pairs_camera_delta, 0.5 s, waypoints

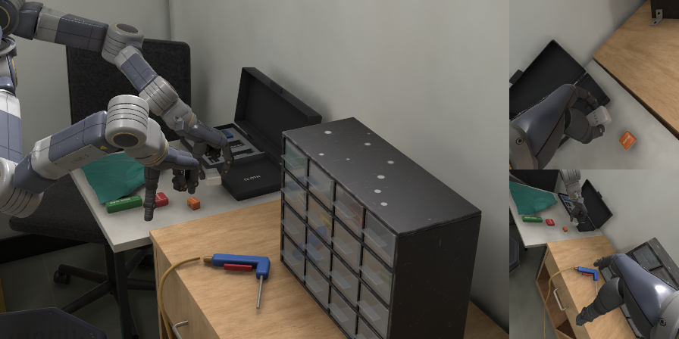R -157 56 1517, 0 88 48, 52 -41 75, 96, tips 15 -12 123, 23 106 124, 6 106 125, -10 40 66, -22 39 60. L -99 8 1969, 1 88 48, -96 15 -25, 30, tips 15 -23 124, 24 -68 125, 6 -68 126, -10 -40 59, -21 -40 53. Base. Camera 996, 0 -88 -48

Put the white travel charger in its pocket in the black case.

R: position x=+0 y=-1 z=+0 rotation rx=-0.1 ry=+0.0 rz=+0.0 thumb thumb_x=+0 thumb_y=+0 thumb_z=+0 index index_x=-1 index_y=+0 index_z=+0 middle middle_x=-1 middle_y=+0 middle_z=+0 ring ring_x=+0 ring_y=+0 ring_z=+0 little little_x=+0 little_y=+0 little_z=+0 | L: position x=+12 y=-38 z=+62 rotation rx=+0.1 ry=+18.4 rz=+10.3 grip=-14 thumb thumb_x=+2 thumb_y=-18 thumb_z=-5 index index_x=-1 index_y=+9 index_z=-2 middle middle_x=+0 middle_y=+9 middle_z=-3 ring ring_x=+0 ring_y=-1 ring_z=-3 little little_x=+0 little_y=-1 little_z=-2 | base forward=+0 left=+0 turn_left=+0.0
